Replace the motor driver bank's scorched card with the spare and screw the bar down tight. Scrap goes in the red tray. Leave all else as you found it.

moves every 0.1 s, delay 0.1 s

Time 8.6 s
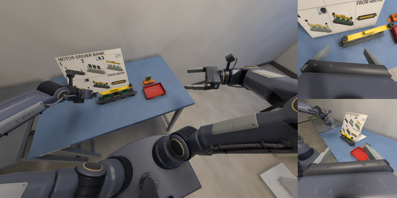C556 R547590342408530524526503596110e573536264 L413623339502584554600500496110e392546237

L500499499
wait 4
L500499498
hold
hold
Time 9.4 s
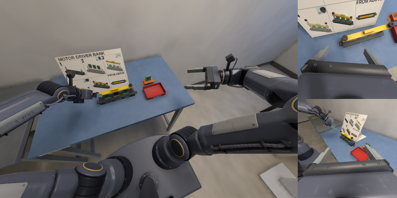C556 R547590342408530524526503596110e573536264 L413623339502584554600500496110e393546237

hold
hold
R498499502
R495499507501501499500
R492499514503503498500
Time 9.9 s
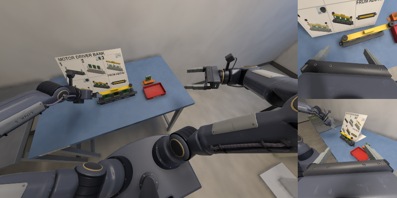C556 R546590344408530525527502596110e573536265 L413623339502584554600500496110e393546236

R488499520504504497500
R484499526505504496500e494497509
R479499531505505496500e492496512
R476499536505507496500e493497512
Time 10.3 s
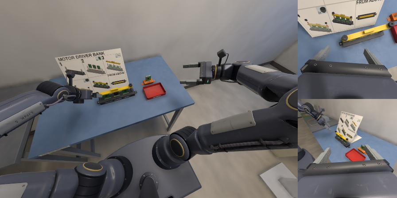C556 R540590353411533532532495595110e571535268 L413623339502584554600500496110e393546236

R471498539506508496500e493497513
R468498540506509497500e493497515
R465499541505510497500e492497517
R462500541504511497500
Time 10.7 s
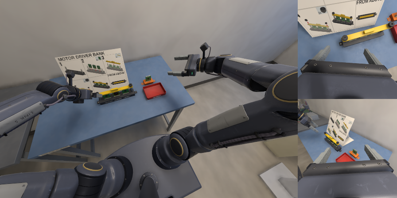C556 R527589370417534544542487590110e568534275 L413623339502584554600500496110e393546236

R459502540503512497500
R457504535502512498500
R455508531500513499500
R455511526498513499500e493502523
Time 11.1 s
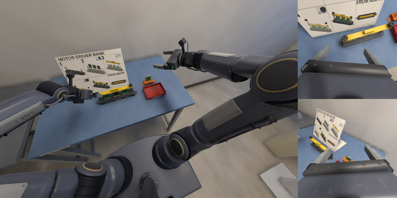C556 R507592387428536559558483580110e565534284 L413623339502584554600500496110e393546236

R457514519496513498500e496504523
R459518513494513498500e496505525 L501499499
R458523505492513498500e495505526
R464524496490512497500e495505524
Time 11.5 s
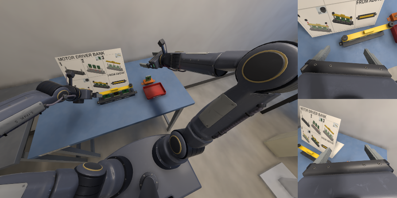C556 R492599392439542567569487571110e563535294 L413623339502584554600500496110e393546236

R468526489488511496500e496506523
R472526483487509496500e497507522
R475527477486508495500e497509523
R479525472486506494500e498509521
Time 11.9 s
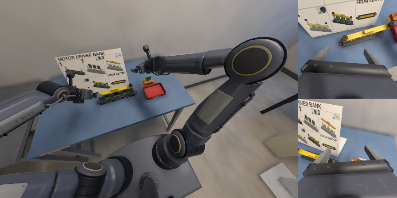C556 R479611385452560564579496562110e561538303 L413623339502584554600500496110e393546236

R483523468487505493500e499509520
R487520467487504493500e499509518
R490517467488503493500e499508517
R493513469489502494500e500508515
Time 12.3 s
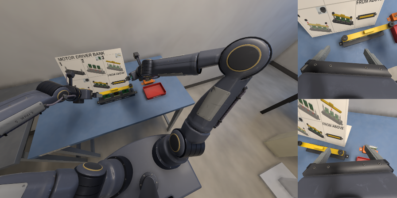C556 R474619372462575555581499558110e561542310 L413623339502584554600500496110e393546236

R495511471490501494500e500507513
R497508475491500495500e500507511
R499506480493500496500e500506509
R500503485495500497500e500504506
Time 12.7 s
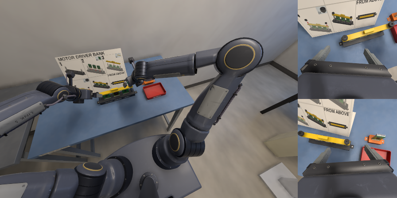C556 R473622363467582547582500557110e561544314 L413623339502584554600500496110e393546236

R500502490497500498500e500503504
hold
hold
hold
hold
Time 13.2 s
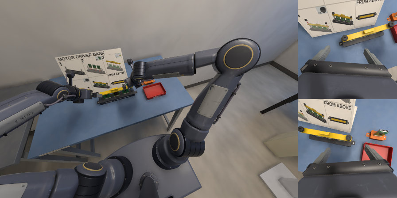C556 R472623361469584544582500557110e561545315 L413622339502584554600500496110e393546236

hold
R501498499
hold
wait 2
R499501503497500498460 L500501504496503501460
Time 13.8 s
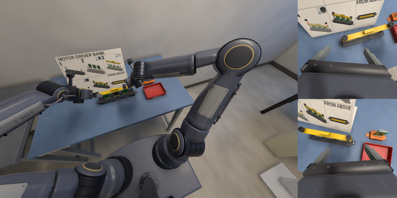C556 R473622361469584544582500557110e561545315 L413623339502585553600500496110e393546236

R496503508494501496460 L499502509493506502460
R493505513490501494460 L498504514490510503460
R492505514489501492460 L498504515488511504460
R492505514488501492460 L499504516487512504460
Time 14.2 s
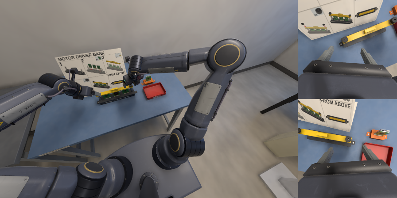C556 R470624366478592532583500556071e557550324 L412624345504592539598503482070e386553247

R492505513488501492463 L499504516487512504468
R493506513488502492500 L498505515487512504500
R494507511488502492500 L498506513488512504500
R496509508488501492500 L499508511488512504500
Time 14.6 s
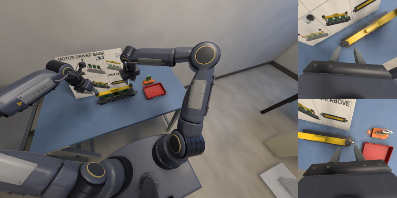C556 R467627371488598518584501554042e547558334 L411626350505597523594503467042e384561263

R497512506489501492500 L499510508487512504500
R499515502489501493500 L500512505487511504500
R500516500490501493500 L499515502488511504500
R502515499494501496500 L499516499492508503500
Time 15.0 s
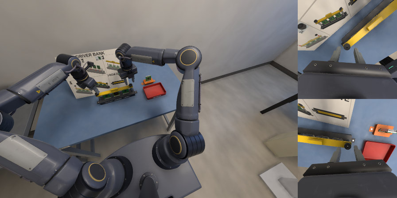C556 R466633373499600501585500553042e538565340 L411632353502600504587500451042e386568276

R501513499 L500515498495505502500
R501511499 L501514498
R501509499 L501512499
R501506499 L500507499
